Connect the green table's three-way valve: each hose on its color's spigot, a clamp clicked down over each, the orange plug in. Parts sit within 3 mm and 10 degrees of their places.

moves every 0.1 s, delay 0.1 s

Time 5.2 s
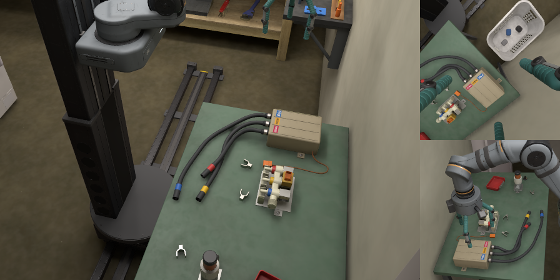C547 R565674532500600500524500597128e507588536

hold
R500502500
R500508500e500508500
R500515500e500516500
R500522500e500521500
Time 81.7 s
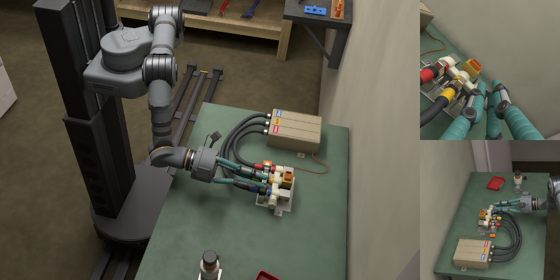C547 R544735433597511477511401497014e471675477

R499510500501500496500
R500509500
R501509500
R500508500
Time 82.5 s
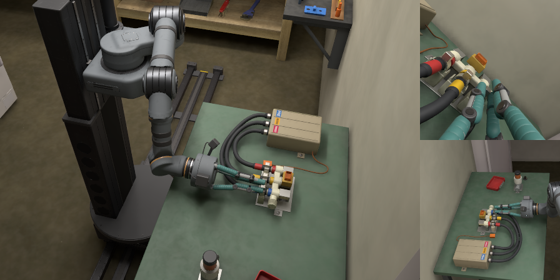C547 R544741432597506477505400497014e471684476

R501517500502500505500
R501520501502500506500
R501520500
R501521500502500506500
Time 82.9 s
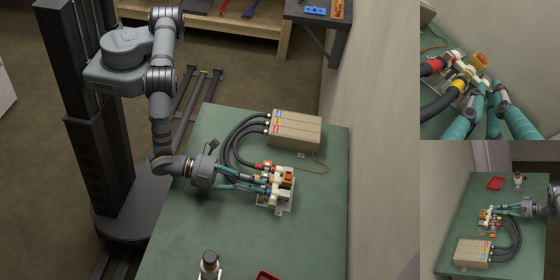C547 R544741432597507477506400497014e472684475

hold
R501522500
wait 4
R501514500502500504500
R500508500501500502500
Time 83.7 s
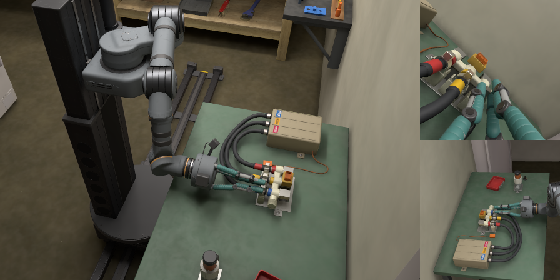C547 R544741432597506477506400497014e472685475

R500503500501500501500
R500499500501500500500
R500498500
hold
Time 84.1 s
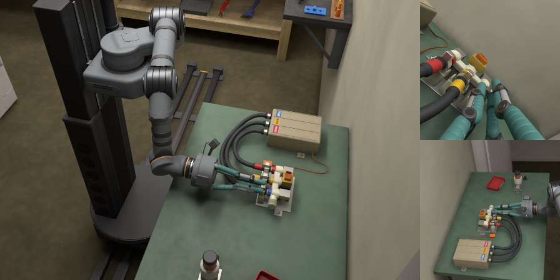C547 R544741432597506477506400497014e471684476

hold
hold
R500499500500500499510
R500500500
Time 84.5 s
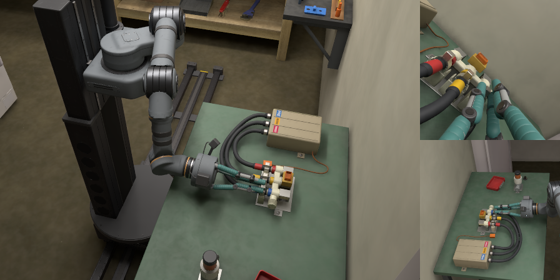C547 R544741432597507477506400497015e471683476

R500502500
R500502500501500500500
hold
hold
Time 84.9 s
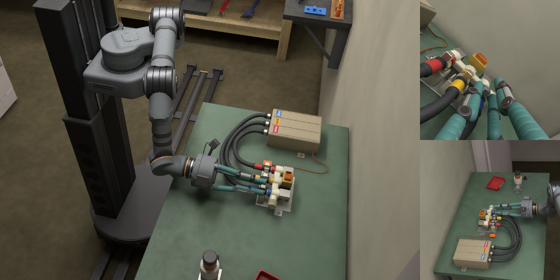C547 R544741432597506477506400496024e471684475

hold
R500501500
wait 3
R498496501500500500508
R495492501
R494488502502499501500
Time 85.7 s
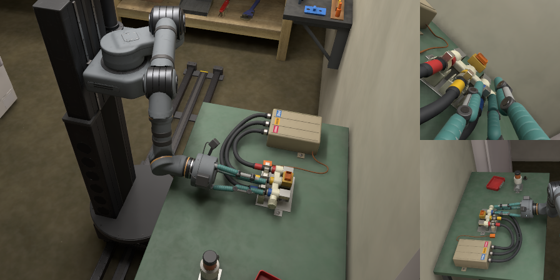C547 R544741433597506477506400496024e471683476

R496486504504498503500
R503485506507496507500
R509487509511494511500
R513487511512493513500
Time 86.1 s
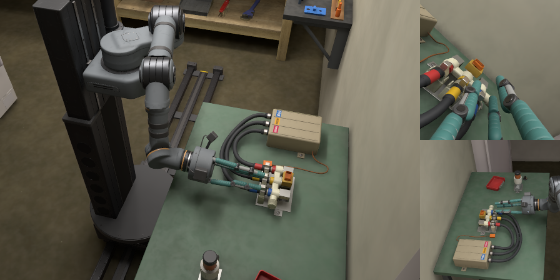C547 R543735434597513480511401491032e470673476

R515486513511492514500
R516487515510492514500
R515489515509492515500
R514491515507492516500
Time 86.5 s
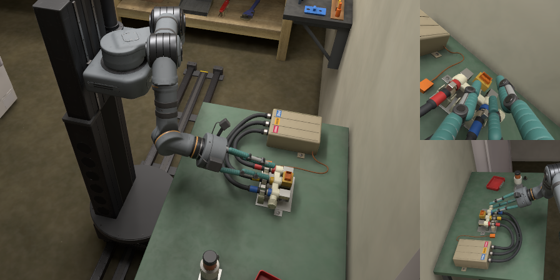C547 R549729440594534495532408477032e476656478

R513494515506492516500
R511496516504492517500
R509498515502493517500e519480512
R509500515501494518500e519484514
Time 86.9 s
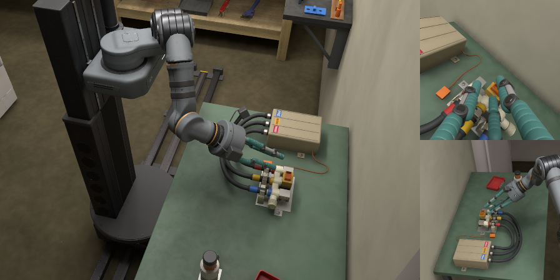C547 R554726446583556509556421475032e484644481

R508502516499494518500
R507504516497495518500
R506507516496497519500
R505509517495498519500
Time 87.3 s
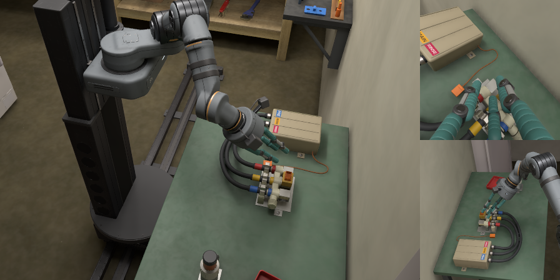C547 R557727453564576514577439482032e493638487

R503510517494499518500
R502513517494500517500
R501515516493501517500
R500516515492502517500
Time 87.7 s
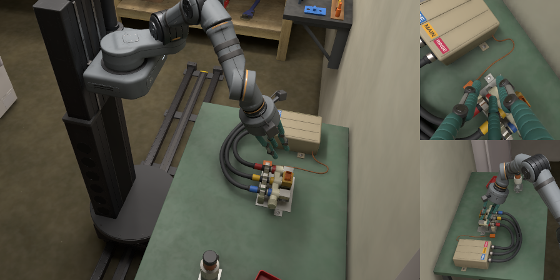C547 R559732460541591508591460488032e501634496

R500516514491502517500
R499517510491503517500
R498519506491504516500
R498522502493504511500
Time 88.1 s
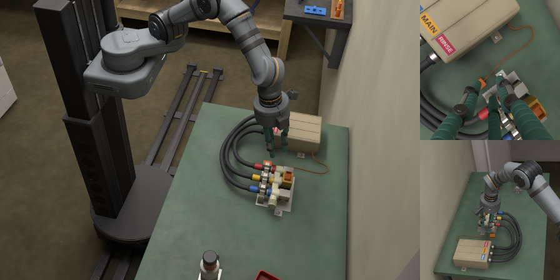C547 R558738466518598496598482489032e511635504

R499522500496503506500
R499518500
R500512500
R499506500
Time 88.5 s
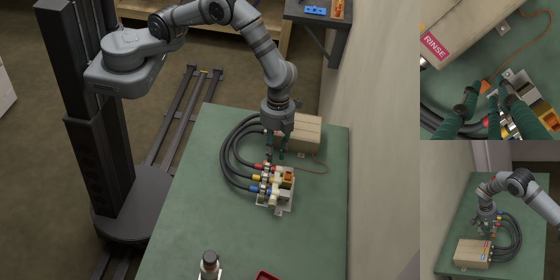C547 R558747466506599488599492486032e517640506

hold
hold
hold
R500505500
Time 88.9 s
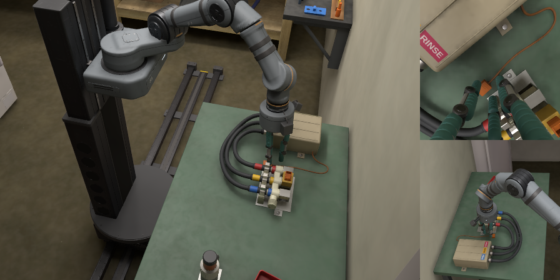C547 R558749466506599488599492486032e517641506

R500509499500499500500
R500512499
R499512499
R499509499
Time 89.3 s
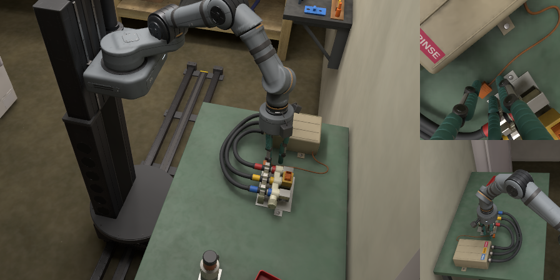C547 R558752466506599489599492486032e518643505

R500505500
R500502500500499500500
hold
R500500500
